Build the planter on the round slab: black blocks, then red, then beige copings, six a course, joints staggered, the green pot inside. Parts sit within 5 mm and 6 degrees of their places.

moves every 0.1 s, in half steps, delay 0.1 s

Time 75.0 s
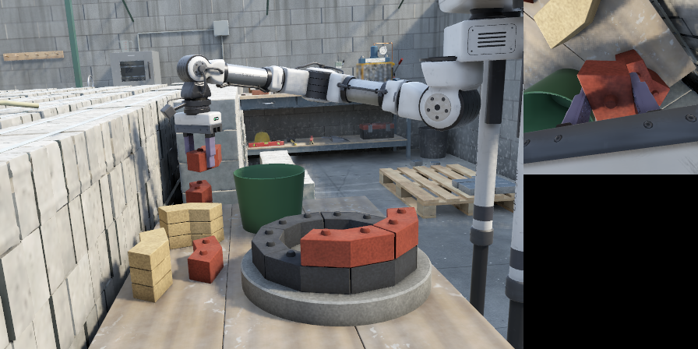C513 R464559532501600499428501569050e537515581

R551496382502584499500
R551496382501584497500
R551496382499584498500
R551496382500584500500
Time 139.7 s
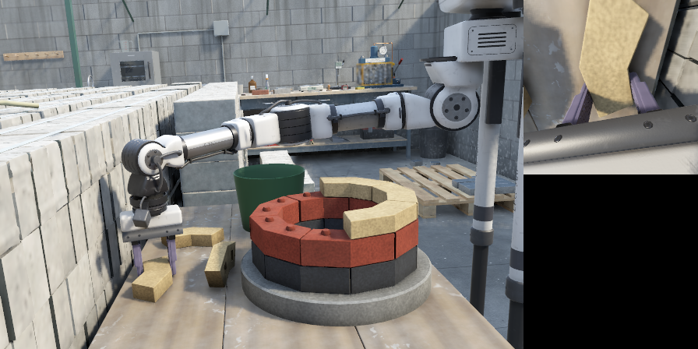C513 R444598468501600500404501470050e515533522

R514442492498510501500
R530416485498524501500
R559400470498546501500
R586394456499566498500
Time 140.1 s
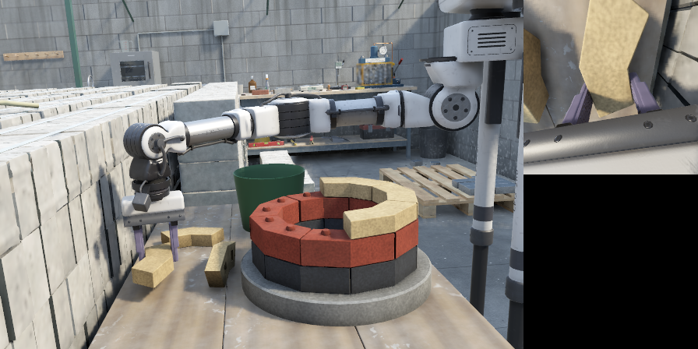C513 R448585466501600500402500482050e515525527

R607392445499580498500e504456524
R616394441499588498500
R620404440499592498500
R620418440499594498500
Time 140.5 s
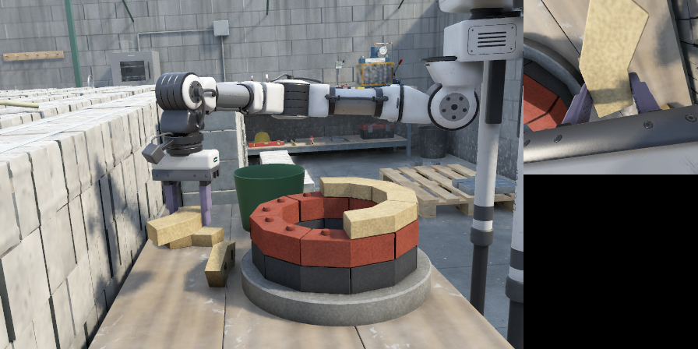C513 R470564454501600500408501540050e516516530

R621444437497594499500
R621468437498594501500
R621486437500592500500
R619494438499592498500
